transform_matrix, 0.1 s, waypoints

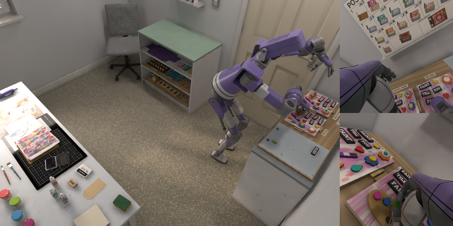R 485 105 51, 0 0 -100, 100 5 0, 6, tips 18 32 106, 18 61 108, 7 45 65, -10 42 57. L 477 162 399, 0 0 -100, -100 0 0, 96, tips 15 12 123, 21 -106 124, 4 -106 125, -13 -107 122. Base. Camera 321 -1618 1440, -37 59 -72, 84 54 1
right matrix: -0.052 0.999 0.004 0.485 0.999 0.053 -0.004 0.105 -0.004 0.004 -1.000 0.051; gripper: 0.006; thumb: 0.018 0.032 0.106; index: 0.018 0.061 0.108; middle: 0.007 0.045 0.065; ring: -0.010 0.042 0.057
left matrix: 0.001 -1.000 0.000 0.477 -1.000 -0.001 0.002 0.162 -0.002 0.000 -1.000 0.399; gripper: 0.096; thumb: 0.015 0.012 0.123; index: 0.021 -0.106 0.124; middle: 0.004 -0.106 0.125; ring: -0.013 -0.107 0.122
base: 0.000 0.000 0.000

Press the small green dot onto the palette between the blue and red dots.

right matrix: -0.064 0.998 0.001 0.484 0.998 0.064 0.004 0.104 0.004 0.001 -1.000 0.039; gripper: 0.002; thumb: 0.018 0.033 0.105; index: 0.018 0.058 0.106; ring: -0.010 0.040 0.059
left matrix: 0.001 -1.000 0.000 0.477 -1.000 -0.001 -0.001 0.162 0.001 0.000 -1.000 0.398
base: 0.000 0.000 0.001
